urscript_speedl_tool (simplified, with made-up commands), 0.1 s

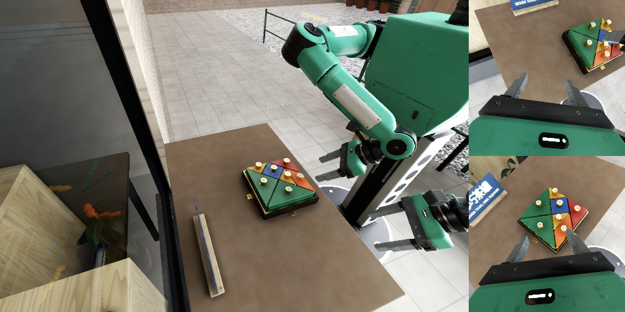R 281 489 462, -62 73 27, 40 0 92, 80. L 357 493 255, -62 76 17, 27 0 96, 80. Base. Camera 682, 0 68 73, 100 0 0

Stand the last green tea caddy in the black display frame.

halt
